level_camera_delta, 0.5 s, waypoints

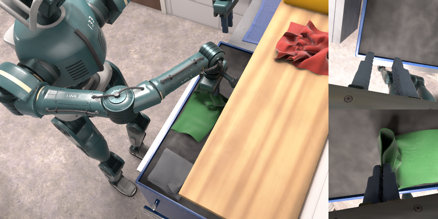R 71 936 608, 9 100 4, -49 8 -87, 3. L 133 876 849, 8 97 -21, -49 -14 -86, 30. Base. Camera 1417, -10 86 50, 99 12 0

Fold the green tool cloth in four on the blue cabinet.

R504509508501500499501 L501498505 B500500500
